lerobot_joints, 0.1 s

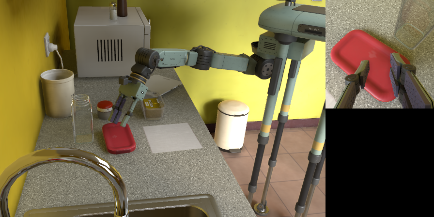R joints -55 101 -83 36 -90 64 1, 419 817 61, -1 63 -77, 100 2 0, 35. Torso joints 584. Camera -315 1574 647, 52 -72 -46, -80 -60 4
{"j1.pos": -55.3, "j2.pos": 101.4, "j3.pos": -83.0, "j4.pos": 35.8, "j5.pos": -89.7, "j6.pos": 63.9, "j7.pos": 1.0, "grip.pos": 29, "t1.pos": 584.4}

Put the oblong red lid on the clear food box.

{"j1.pos": -54.9, "j2.pos": 100.5, "j3.pos": -83.4, "j4.pos": 36.7, "j5.pos": -90.2, "j6.pos": 62.6, "j7.pos": 1.7, "grip.pos": 29, "t1.pos": 584.4}
